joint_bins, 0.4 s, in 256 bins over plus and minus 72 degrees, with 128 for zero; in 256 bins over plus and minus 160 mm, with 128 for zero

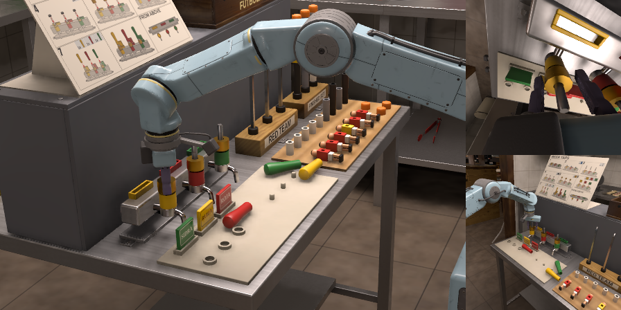R joints -11 65 0 50 -22 76 -44, 742 127 109, 0 -1 -100, 54 -84 1, 46. Torso joints 576. Base. Camera 8 1260 741, 42 -82 -39, -89 -44 -4

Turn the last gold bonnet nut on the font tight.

137 126 145 135 113 125 54 162 128 128 128 128
